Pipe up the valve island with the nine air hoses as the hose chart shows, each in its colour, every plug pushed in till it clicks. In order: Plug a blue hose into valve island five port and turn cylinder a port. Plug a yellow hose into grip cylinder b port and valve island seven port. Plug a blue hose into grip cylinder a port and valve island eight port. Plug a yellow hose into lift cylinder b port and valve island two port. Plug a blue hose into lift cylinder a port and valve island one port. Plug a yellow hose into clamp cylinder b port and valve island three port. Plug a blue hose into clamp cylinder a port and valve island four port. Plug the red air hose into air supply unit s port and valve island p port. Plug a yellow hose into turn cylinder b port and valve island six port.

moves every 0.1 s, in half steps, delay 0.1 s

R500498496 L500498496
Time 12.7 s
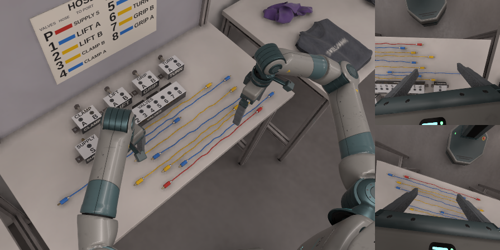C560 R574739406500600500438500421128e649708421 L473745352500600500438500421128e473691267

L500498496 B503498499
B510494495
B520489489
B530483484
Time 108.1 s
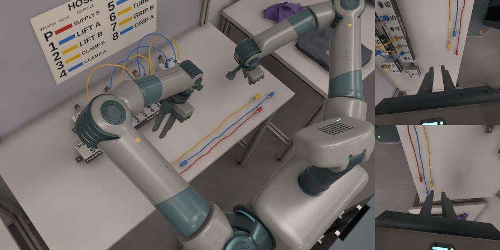C560 R591761459532588534443489582024e645672462 L501755385465589471571505430024e475661349

R625566538513482460500 L593596474468508523500
R623570538511486468500e540554511 L588602476476506520500
R617576536509488474500e550560509 L580604476482506514500
R599580528e558576505 L566600479488504508500
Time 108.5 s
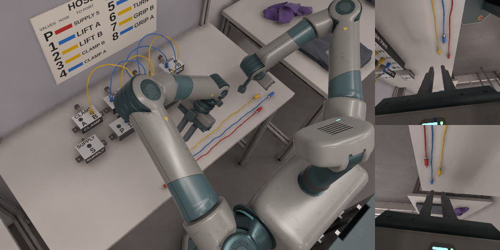C560 R611772465546578542435497576024e650681464 L515770381453578458568501426024e492673368

R576578519504496490500e556578507 L548594483494502504500
R548568511e534570505 L530576489
R526552505e520556504 L514556494
R510534500e510546502 L506534496
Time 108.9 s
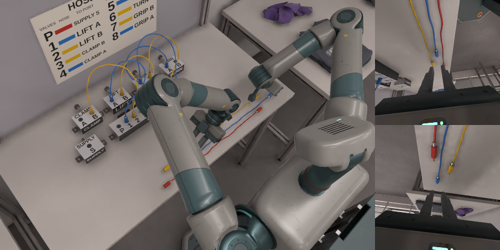C560 R623784469550574545433500574024e657692465 L523784379450574455567500426024e498684375

R502516498500500500500e512530502 L502518496
Re508522500
hold
L500500498
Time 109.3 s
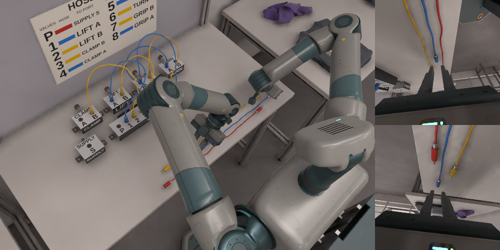C560 R623788469550574545433500574024e658695465 L523787379450574455567500426024e498686375

R500498498
hold
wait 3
R498498496 L498498496
L496500496
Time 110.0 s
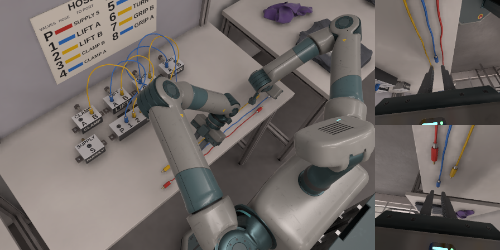C560 R624788469550574545433500574024e659696465 L524788379450575455567500426024e498686375

hold
L498500496
hold
hold
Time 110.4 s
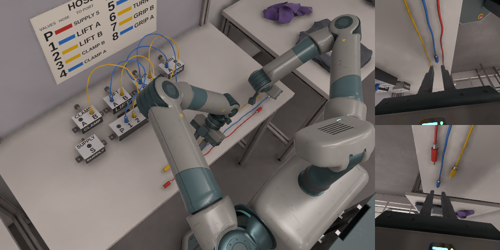C560 R623788469550574545433500574024e659696465 L523788379450575455567500426024e498686375

R500510496 L500510496
R500522496 L500524496
R500538496 L500540498e500544508
R500546498 L500548498e492562506
R500544496 L500546498e490562504
